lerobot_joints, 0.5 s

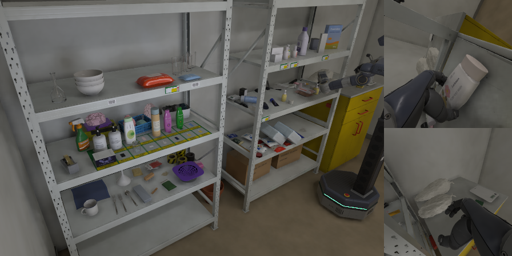R joints 87 52 -51 133 48 -97 78, 416 -349 209, 51 36 -78, 58 -81 1, 53, tips 15 13 124, 24 81 125, 6 81 126, -10 40 66, -22 39 59. L joints 12 65 -73 63 73 -48 -62, 615 -70 23, 50 -4 -87, 8 100 0, 64, tips 15 -8 125, 24 -86 125, 6 -87 125, -10 -40 60, -21 -40 54. Torso joints 748. Base. Camera -880 2465 942, 74 -48 -47, -54 -84 0
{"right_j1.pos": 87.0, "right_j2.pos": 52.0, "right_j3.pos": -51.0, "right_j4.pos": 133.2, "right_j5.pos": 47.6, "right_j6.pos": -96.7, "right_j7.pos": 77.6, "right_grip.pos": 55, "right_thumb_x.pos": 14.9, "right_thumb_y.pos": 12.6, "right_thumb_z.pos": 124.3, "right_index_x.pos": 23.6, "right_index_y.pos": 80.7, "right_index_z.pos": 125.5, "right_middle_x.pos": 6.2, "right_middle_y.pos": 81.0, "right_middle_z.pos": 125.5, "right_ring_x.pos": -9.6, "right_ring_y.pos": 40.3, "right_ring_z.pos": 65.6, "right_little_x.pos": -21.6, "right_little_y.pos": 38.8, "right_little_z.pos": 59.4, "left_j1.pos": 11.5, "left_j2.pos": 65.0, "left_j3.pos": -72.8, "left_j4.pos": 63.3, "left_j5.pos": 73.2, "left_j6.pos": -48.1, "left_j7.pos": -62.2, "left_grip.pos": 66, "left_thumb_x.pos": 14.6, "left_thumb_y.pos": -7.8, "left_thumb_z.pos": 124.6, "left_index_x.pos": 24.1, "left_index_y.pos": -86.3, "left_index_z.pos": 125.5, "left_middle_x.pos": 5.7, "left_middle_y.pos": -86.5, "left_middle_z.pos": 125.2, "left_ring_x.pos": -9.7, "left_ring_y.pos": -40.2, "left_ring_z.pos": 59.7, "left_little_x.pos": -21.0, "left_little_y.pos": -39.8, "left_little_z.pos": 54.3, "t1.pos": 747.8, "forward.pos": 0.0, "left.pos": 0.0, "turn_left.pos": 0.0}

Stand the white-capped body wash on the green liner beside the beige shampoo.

{"right_j1.pos": 87.0, "right_j2.pos": 52.0, "right_j3.pos": -50.9, "right_j4.pos": 133.3, "right_j5.pos": 47.7, "right_j6.pos": -96.8, "right_j7.pos": 77.6, "right_grip.pos": 55, "right_thumb_x.pos": 15.3, "right_thumb_y.pos": 12.5, "right_thumb_z.pos": 124.3, "right_index_x.pos": 23.6, "right_index_y.pos": 80.4, "right_index_z.pos": 125.4, "right_middle_x.pos": 6.2, "right_middle_y.pos": 81.1, "right_middle_z.pos": 125.5, "right_ring_x.pos": -9.7, "right_ring_y.pos": 39.7, "right_ring_z.pos": 64.8, "right_little_x.pos": -21.4, "right_little_y.pos": 39.3, "right_little_z.pos": 59.3, "left_j1.pos": 13.4, "left_j2.pos": 68.8, "left_j3.pos": -72.2, "left_j4.pos": 67.5, "left_j5.pos": 73.6, "left_j6.pos": -50.4, "left_j7.pos": -55.8, "left_grip.pos": 51, "left_thumb_x.pos": 18.0, "left_thumb_y.pos": -49.7, "left_thumb_z.pos": 114.9, "left_index_x.pos": 22.6, "left_index_y.pos": -64.0, "left_index_z.pos": 123.2, "left_middle_x.pos": 5.3, "left_middle_y.pos": -65.2, "left_middle_z.pos": 121.0, "left_ring_x.pos": -9.6, "left_ring_y.pos": -41.2, "left_ring_z.pos": 57.3, "left_little_x.pos": -21.3, "left_little_y.pos": -41.3, "left_little_z.pos": 51.5, "t1.pos": 747.8, "forward.pos": 0.0, "left.pos": 0.1, "turn_left.pos": 0.0}
